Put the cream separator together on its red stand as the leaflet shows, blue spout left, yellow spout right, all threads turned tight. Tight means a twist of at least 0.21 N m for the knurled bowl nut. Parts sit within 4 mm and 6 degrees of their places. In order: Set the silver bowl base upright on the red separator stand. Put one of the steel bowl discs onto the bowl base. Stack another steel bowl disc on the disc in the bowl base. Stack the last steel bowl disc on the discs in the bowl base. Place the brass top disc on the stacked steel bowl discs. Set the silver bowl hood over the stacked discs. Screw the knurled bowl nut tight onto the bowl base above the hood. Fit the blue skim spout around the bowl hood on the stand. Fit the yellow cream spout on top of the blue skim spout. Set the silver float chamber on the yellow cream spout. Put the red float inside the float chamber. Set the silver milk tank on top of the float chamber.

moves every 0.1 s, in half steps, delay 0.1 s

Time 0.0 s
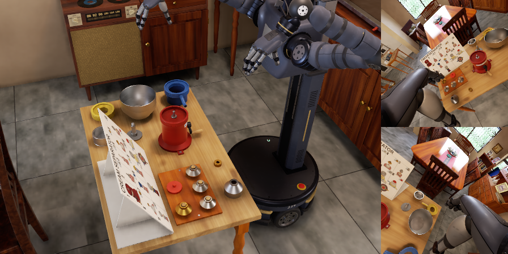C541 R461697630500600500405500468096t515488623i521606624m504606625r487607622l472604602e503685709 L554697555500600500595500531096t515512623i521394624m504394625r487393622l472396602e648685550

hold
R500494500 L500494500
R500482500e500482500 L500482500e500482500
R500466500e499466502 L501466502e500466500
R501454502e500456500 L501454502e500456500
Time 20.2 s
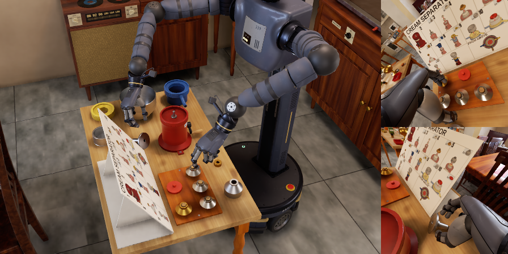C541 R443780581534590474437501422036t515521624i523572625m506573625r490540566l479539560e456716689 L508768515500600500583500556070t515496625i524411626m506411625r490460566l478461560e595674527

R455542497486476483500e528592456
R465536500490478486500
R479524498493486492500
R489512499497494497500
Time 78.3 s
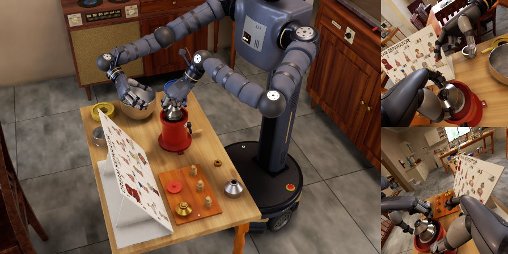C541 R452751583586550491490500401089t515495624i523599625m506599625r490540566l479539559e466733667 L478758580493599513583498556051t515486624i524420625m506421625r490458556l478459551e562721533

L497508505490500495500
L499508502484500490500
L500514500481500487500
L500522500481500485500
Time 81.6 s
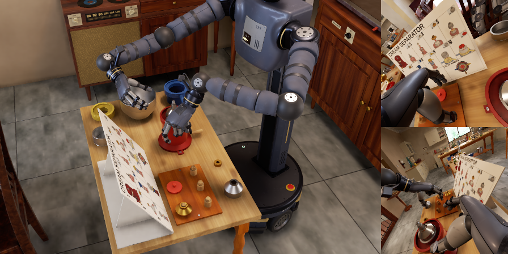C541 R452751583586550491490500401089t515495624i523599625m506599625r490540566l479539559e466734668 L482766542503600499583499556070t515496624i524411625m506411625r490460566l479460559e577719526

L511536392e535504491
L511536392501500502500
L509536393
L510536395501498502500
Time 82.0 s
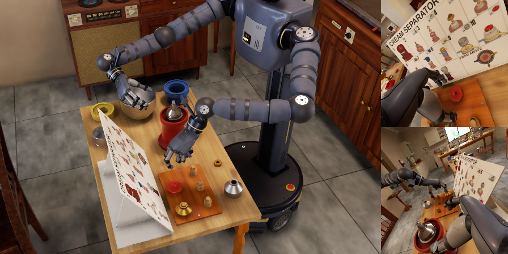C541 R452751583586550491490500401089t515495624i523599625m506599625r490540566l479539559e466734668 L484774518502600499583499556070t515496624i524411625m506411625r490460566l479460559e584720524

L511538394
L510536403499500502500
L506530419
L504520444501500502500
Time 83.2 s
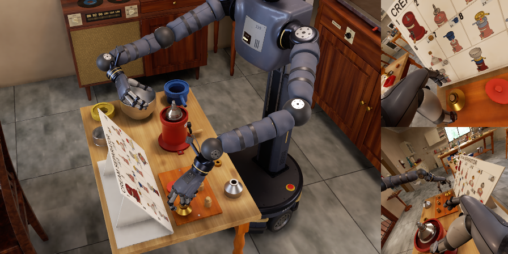C541 R452751583586550491490500401089t515495624i523599625m506599625r490540566l479539559e466734667 L487788485500600500582500557070t515496624i524411625m506411625r490460566l479460559e582724525

L501546502
L500542500
L500532500
L500516500
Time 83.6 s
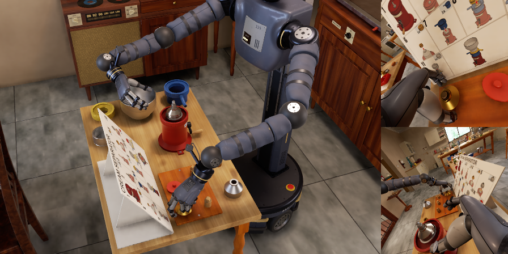C541 R452751582586550491490500401089t515495624i523599625m506599625r490540566l479539559e466734667 L487797486500600500582499557070t515496624i524411625m506411625r490460566l479460559e580728527

hold
hold
L501500502t500496500i500505500m500504500
Lt500488500i500512500m500511500
Lt500496500i500503500m500502500
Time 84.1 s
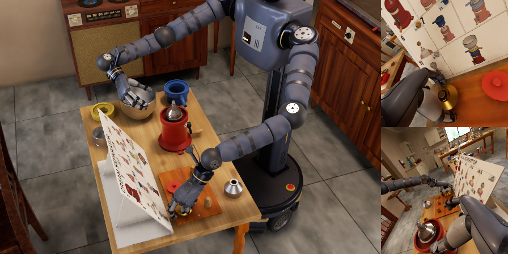C541 R452751583586550491490500401089t515495624i523599625m506599625r490540566l479539559e466734667 L487798486500600500583500557066t515494624i524413625m506413625r490460566l479460559e579730528

Lt500499500i500502500m500502500
Lt500501500i500501500m500501500
Lt500495500i500505500m500505500r500500499
Lt501490499i499506500m500506499r500500497l500500497
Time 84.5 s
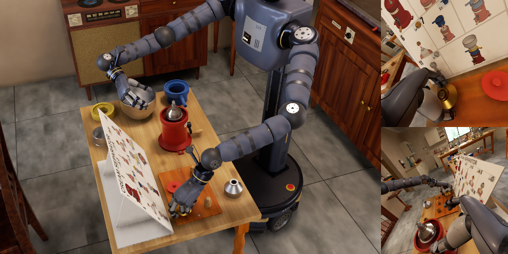C541 R452751583586550491490500401089t515495624i523599625m506599625r490540566l479539559e466734667 L487798486500600500582500557057t515490625i524419625m506418625r490460566l479460559e580730528

Lt500496500i500503500m500504500r499500500l500501501
Lm500501500l500500501
Lt500494500i500504500m500503500r500499499l500500499
Lt500491499i499505499r500500497
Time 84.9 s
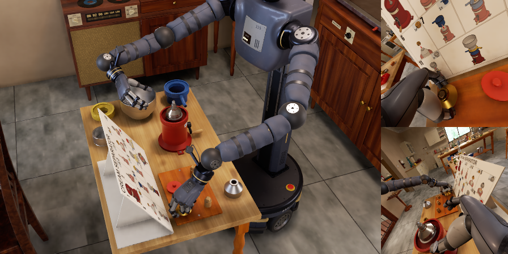C541 R452751583586550491490500401089t515495624i523599625m506599625r490540566l479539559e466734667 L487798486500600500582500557053t515488625i524420625m506420625r490460565l479461559e580730528

Lt500490499i499506499m500505499
Lr500500497l501499498
Lt501490499r500500497l501499498
Ll501499498
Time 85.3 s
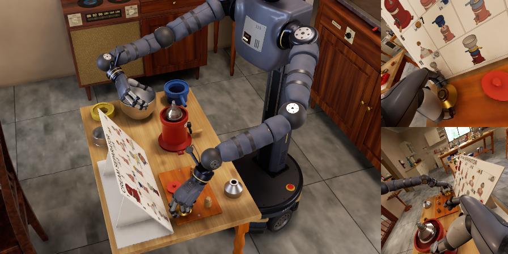C541 R452751583586550491490500401089t515495624i523599625m506599625r490540566l479539559e466734667 L487798486500600500582500557051t515487624i524421625m506421625r490460562l479460556e580730528

Lr500500497l500500498
hold
L501488502r500499497l500500498
L501474502
L502462499
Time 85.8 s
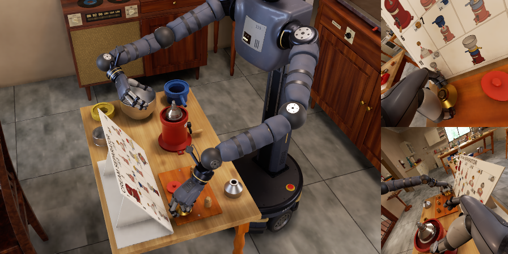C541 R452751582586550491490500401089t515495624i523599625m506599625r490540566l479539559e466734667 L487797486500600500583500556051t515487624i524421625m506421625r490460558l479460553e580729527

L500454506r500499499l500499499
L497446530502500501500e519472488
L495442558503500503500e527468485
L492440582503500503500r499499499l500499499e524476489
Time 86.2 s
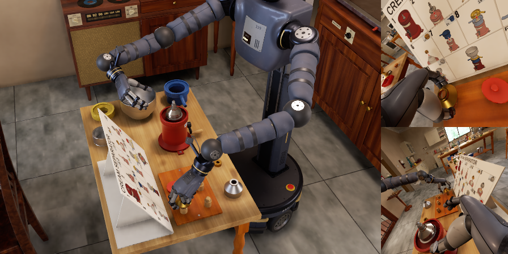C541 R452751582586550491490500401089t515495624i523599625m506599625r490540566l479539559e466734667 L487788489500600501582500557051t515487624i524421625m506421625r490459557l478459552e583725525

L493438599505500503500e519484492
L492438605507500502500e511484495
L490440605507500502500e499480496
L489442608507500502500
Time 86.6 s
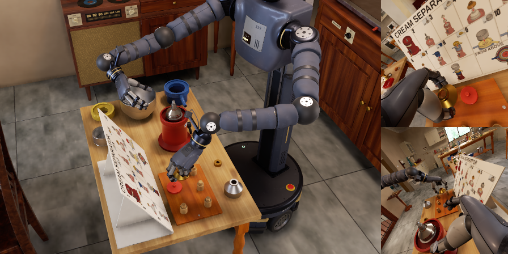C541 R452751583586550491490500401089t515495624i523599625m506599625r490540566l479539559e466734667 L485774509497600504582500557051t515487624i524421625m506421625r490458556l478458551e588720523

L488446610507502504500
L488446610506502505500
L490448610505500503500
L490450612507500502500e457486509
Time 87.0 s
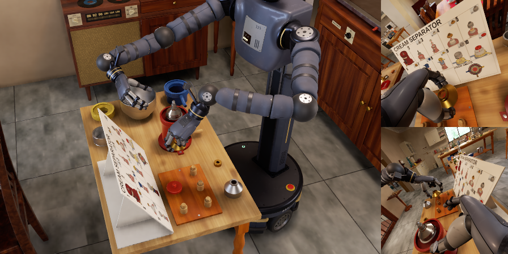C541 R452751583586550491490500401089t515495624i523599625m506599625r490540566l479539559e466734667 L482762533494599508583501556051t515487624i524421625m506421625r490458556l478458551e585717523

L490452612507500502500e453482510
L488456612505500503500e448486514
L488460612505500503500e439490521
L490470605505500503500e442490522
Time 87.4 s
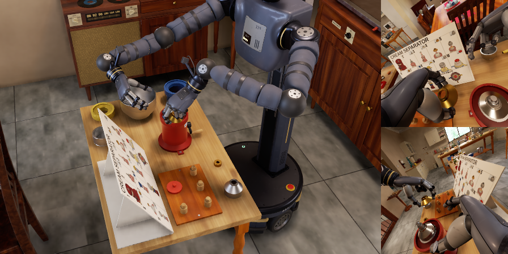C541 R452751583586550491490500401089t515495624i523599625m506599625r490540566l479539559e466734667 L480751559491599512582500557051t515487624i524421625m506421625r490458556l478458551e574714526

L493482594505502503500
L495498564
L496510535502500501500
L500512513
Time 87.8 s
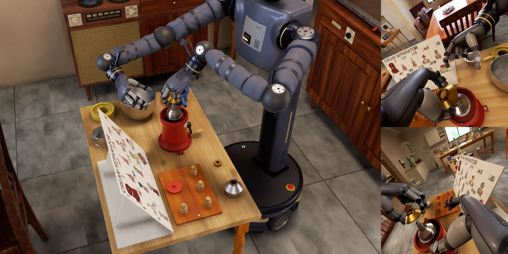C541 R452751583586550491490500401089t515495624i523599625m506599625r490540566l479539559e466734667 L478747579489598515583500556051t515487624i524421625m506421625r490458556l478458551e563713531

L501504502
hold
hold
L499520498500500494500
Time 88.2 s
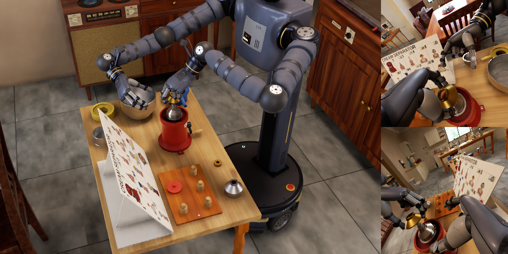C541 R452751583586550491490500401089t515495624i523599625m506599625r490540566l479539559e466734667 L478748580489598516582500557051t515487624i524421625m506421625r490458556l478458551e562714531

L499540496499502490500
L499544498
L500538500499500498500
L502526499
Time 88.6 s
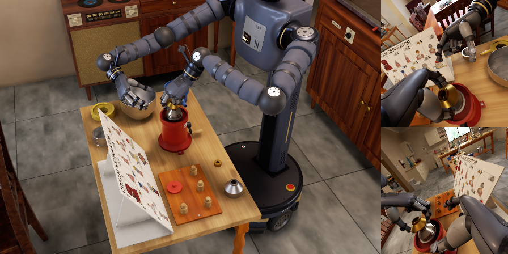C541 R452751583586550491490500401089t515495624i523599625m506599625r490540566l479539559e466734668 L478756580494599515583496556051t515487624i524421625m506421625r490458556l478458551e562717532

L500512500
L499508502498500501500
L497508505498500499500
L497508505492500494500
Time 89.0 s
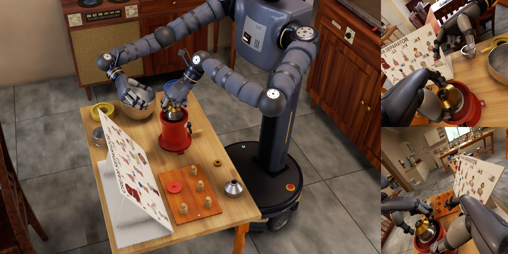C541 R452751583586550491490500401089t515495624i523599625m506599625r490540566l479539559e466734668 L478759580494599515583497556051t515487624i524421625m506421625r490458556l478458551e562719532

L499508502484500490500e474484512
L500508500479500487500e469480516
L500508500479500487500e470486518
L500510500487500491500e481494512
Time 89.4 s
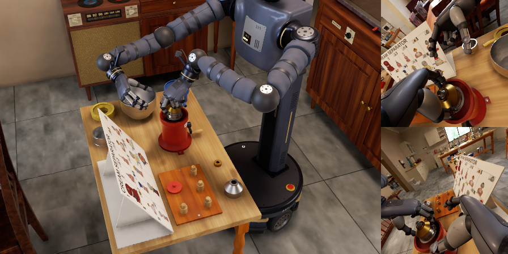C541 R452751583586550491490500401089t515495624i523599625m506599625r490540566l479539559e466734668 L478761580502600503582497557051t515487624i524421625m506421625r490458556l478458551e556717535

L502510499
hold
hold
L500500500t499490499r500499500
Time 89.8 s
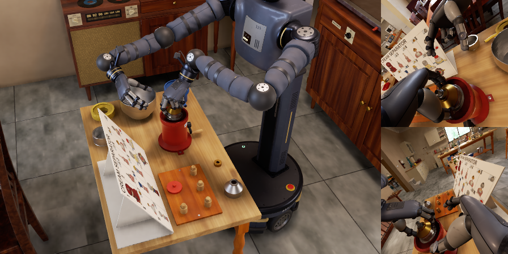C541 R452751583586550491490500401089t515495624i523599625m506599625r490540566l479539559e466734667 L478763580504600499582497557051t515487624i524421625m506421625r490458556l478458551e554716537

hold
Lt499493499i500504500m500503499
Lt500498500i500501500m500501500
Lt501501500i500499500m500499500r500501500
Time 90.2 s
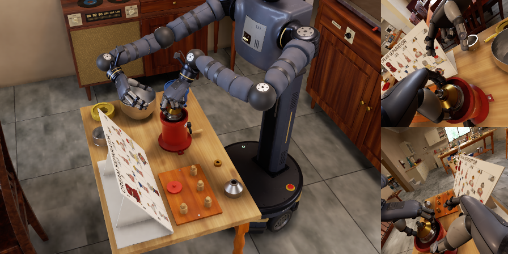C541 R452751583586550491490500401089t515495624i523599625m506599625r490540566l479539559e466734667 L478763580504600499582497557051t514487624i524421625m506421625r490457556l478458551e554716537

Lt501502500i500498500m500498500
Lt501503500i500496500m500496500
Lt500504500i500495500m500495500
Lt500506500i500493500m500492500r500501504l500502503
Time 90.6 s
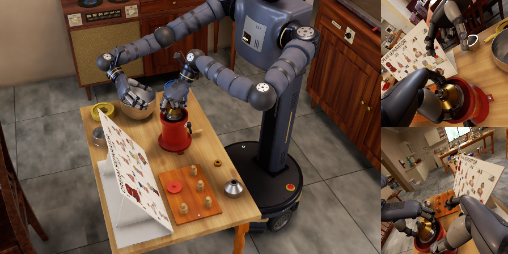C541 R452751583586550491490500401089t515495624i523599625m506599625r490540566l479539559e466734667 L478763580504600499582497557057t515490624i524418625m506418625r490458556l478458551e554716537

Lm500494500l501503505
Lr500501507l500501503
Ll501502503
Lr500500504l501501503
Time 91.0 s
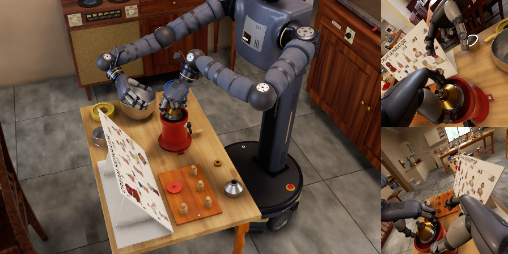C541 R452751583586550491490500401089t515495624i523599625m506599625r490540566l479539559e466734667 L478763580504600499582497557069t515495624i524412625m506411625r490460562l478460555e554716537

Lr500500502
L500498500r500500502
L500486500r500500502l500500502
L505474494500498500500
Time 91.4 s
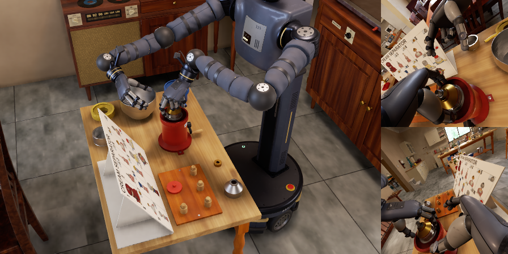C541 R452751583586550491490500401089t515495624i523599625m506599625r490540566l479539559e466734667 L478762580504600499582497557069t515495624i524412625m506411625r490460565l479461558e554716537

L526482469500490500500
L550500437500482500500
L567518417501478502500e580504455
L572528409501474502500e589504456
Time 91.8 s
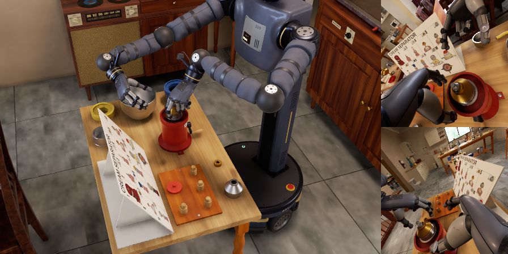C541 R452751583586550491490500401089t515495624i523599625m506599625r490540566l479539559e466734668 L485760571504600500577497564069t515495624i524412625m506411625r490460566l479461559e560715532

L574534406500474500500
L572536409500474500500
L571538411499474502500
L571538411499474502500
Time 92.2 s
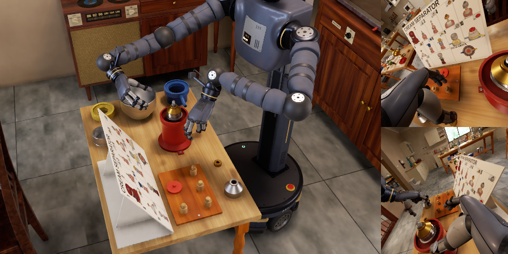C541 R452751583586550491490500401089t515495624i523599625m506599625r490540566l479539559e466734667 L500767552503600501564498577069t515495624i524412625m506411625r490460566l479461559e581718524

L571540409500474500500e588496488
L571540409500474500500
L571540409498474501500
L569540412498476501500
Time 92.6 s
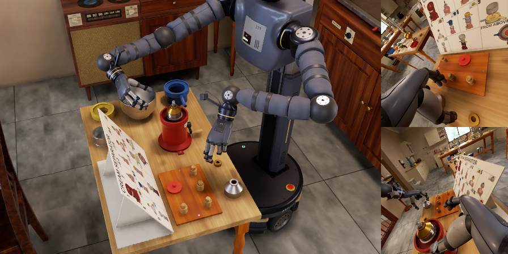C541 R452751583586550491490500401089t515495624i523599625m506599625r490540566l479539559e466734668 L518777530501600501545499589069t515495624i524412625m506411625r490460566l479461559e601718522

L565538417499476502500
L557534428499478502500
L541524450500486500500
L522514470500492500500
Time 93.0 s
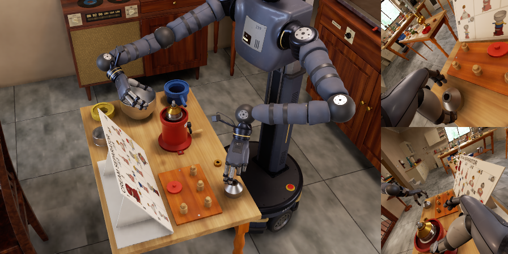C541 R452751582586550491490500401089t515495624i523599625m506599625r490540566l479539559e466734668 L531785513500600500530500596069t515495624i524412625m506411625r490460566l479461559e616718523

L510506486
L503500497498498501500
hold
hold
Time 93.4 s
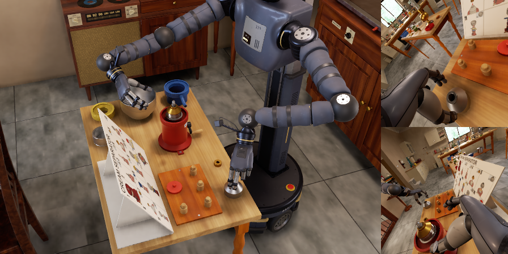C541 R452751583586550491490500401089t515495624i523599625m506599625r490540566l479539559e466734668 L533786510500600500527500596069t515495624i524412625m506411625r490460566l479461559e619718523

L499510502t500504500i500496500m500496500
L499520502t500507500i500492500m500492500e491500499
L498530501
L498536501500500500500t500504500m500496500
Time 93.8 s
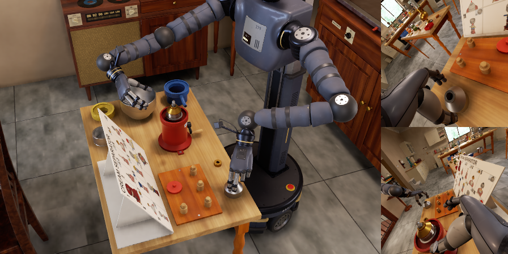C541 R452751583586550491490500401089t515495624i523599625m506599625r490540566l479539559e466734668 L533789510500600500527500596079t515500624i524406625m506406625r490460566l479461559e618718523

L501544502
L500542500
L500532500
L501522502
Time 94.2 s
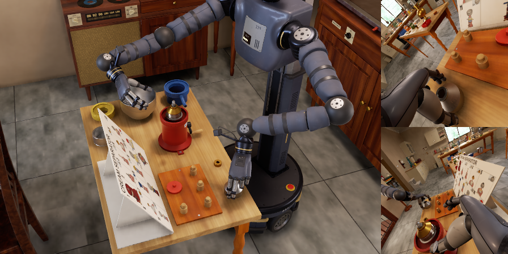C541 R452751583586550491490500401089t515495624i523599625m506599625r490540566l479539559e466734668 L533798510500600500527500596084t515503624i524404625m506404625r490460566l479461559e616721523

hold
L500502500
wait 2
Lt500496500i500505500m500504500
Lt500488500i500513500m500512500
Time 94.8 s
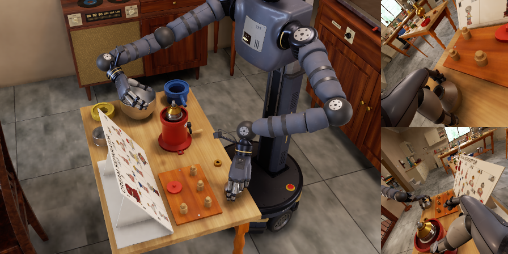C541 R452751583586550491490500401089t515495624i523599625m506599625r490540566l479539559e466734668 L533801510500600500527500596084t515503624i524404625m506404625r490460566l479461559e615723524

Lt500488500i500513500m500512500
Lt500489500i500505500m500510500
Lt500501500
Lt500494500i499504500m500502500r500500499
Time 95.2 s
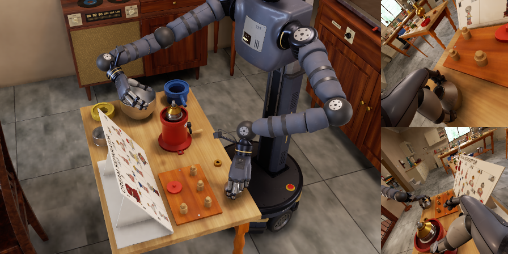C541 R452751583586550491490500401089t515495624i523599625m506599625r490540566l479539559e466734668 L533801510500600500527500596064t515494624i524414625m506416625r490460566l479461559e615723524

Lt501485499i499509500m500506499r500500497l501499498
Lt501476498i499512500m500509499
Lm500509498r500500497l501499497
Lt501477497i499513499m500511498r500500497
Ll500500498
Lr500500497l500500498
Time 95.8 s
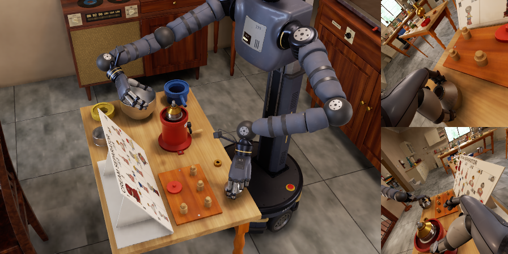C541 R452751583586550491490500401089t515495624i523599625m506599625r490540566l479539559e466734668 L533801510500600500527500596061t515492624i524416626m507416625r490460562l479460556e615723524

Ll500500498
hold
L500498500t502477498r500499497l500499498
L499488502
L495474506
L485454519r500499498l500499498
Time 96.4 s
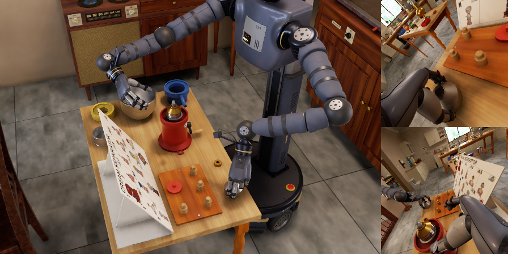C541 R452751582586550491490500401089t515495624i523599625m506599625r490540566l479539559e466734668 L533800510500600500527500596061t514492624i524416626m507416625r490459558l479459553e615722524

L472438538
L458430555
L448424564e445486492
L445424567
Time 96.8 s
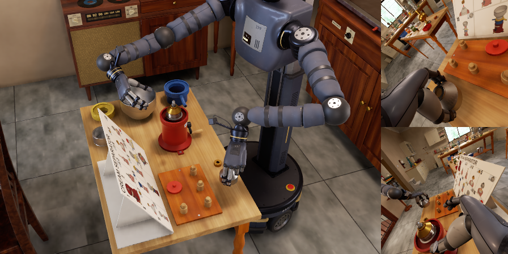C541 R452751582586550491490500401089t515495624i523599625m506599625r490540566l479539559e466734667 L527787518500600500527500596061t514492624i524416626m507416625r490458556l478458551e611721523

L446426569
L446430571
L444430571
L444432571t503477497r499499500e409482511
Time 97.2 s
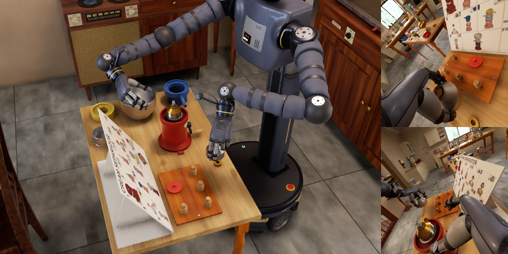C541 R452751583586550491490500401089t515495624i523599625m506599625r490540566l479539559e466734667 L515771533500600500527500596061t514492624i524416626m507416625r490458556l478458551e595719522

L443432574e405464517
L441434574e404434521
Re500500500 L442436576e406408529
L442440576e414398539
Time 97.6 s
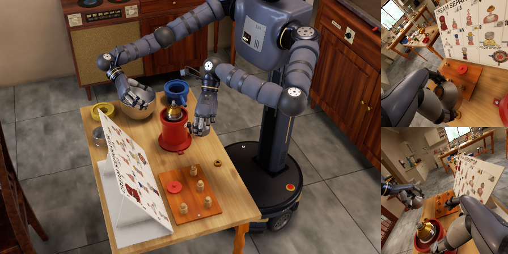C541 R452751582586550491490500401089t515495624i523599625m506599625r490540566l479539559e466734667 L502756549500600500527500596061t516492624i524416626m507416625r490457556l478458551e574710525

L440442577e420392552
L439448579e422394568
L439456581e427412577
L443480574e436446572
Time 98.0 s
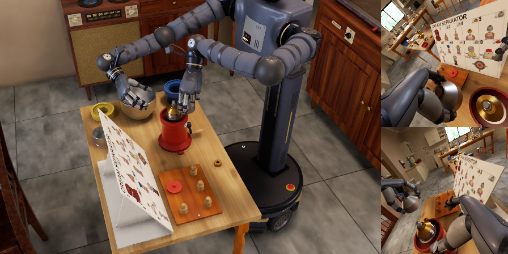C541 R452751582586550491490500401089t515495624i523599625m506599625r490540566l479539559e466734667 L489744567500600500527500596061t516492624i524416626m507416625r489457556l478458551e555687537

L452502561e446484556
L471518536e466508531
L491524513e485514511
L500516500
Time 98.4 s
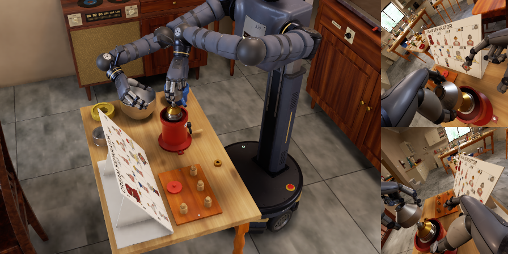C541 R452751583586550491490500401089t515495624i523599625m506599625r490540566l479539559e466734667 L478743580500600500527500596061t516492624i524416626m507417625r489457556l478458551e543681550

hold
hold
hold
L499502502
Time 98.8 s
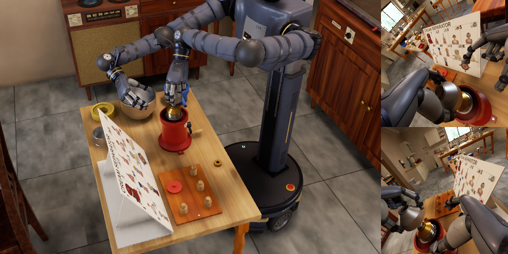C541 R452751582586550491490500401089t515495624i523599625m506599625r490540566l479539559e466734667 L478745580500600500527500596061t516492624i524416626m507417625r489457556l478458551e543682550

L501508502
L501518502
L501528502t501477498m499510498
L501530502
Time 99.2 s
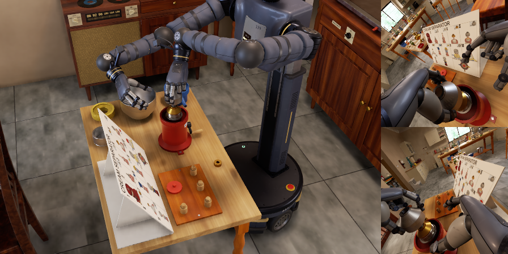C541 R452751583586550491490500401089t515495624i523599625m506599625r490540566l479539559e466734668 L478747580500600500527500596061t516492624i524416626m507417625r489457556l478458551e542684550

L500530500
L502530499
L502530499
L500530500
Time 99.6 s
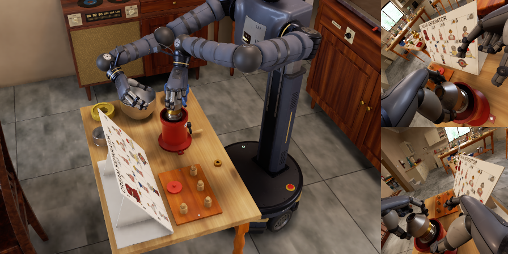C541 R452751583586550491490500401089t515495624i523599625m506599625r490540566l479539559e466734668 L478754580500600500527500596061t515492624i524416626m506417625r489457556l478458551e541688550

L500530500e496512501
L502532499e496512501
L502528501e496514501
L501518502e496512501
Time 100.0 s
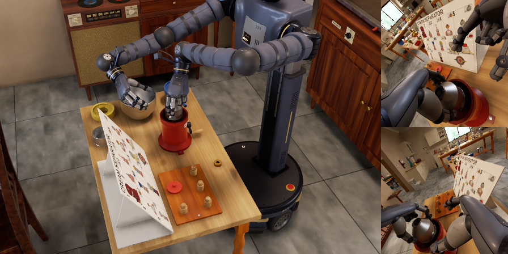C541 R452751583586550491490500401089t515495624i523599625m506599625r490540566l479539559e466734668 L478762580500600500527500596061t515492624i524416626m506417625r489457556l478458551e540691550

L500510500t500476497e498506501
hold
hold
hold
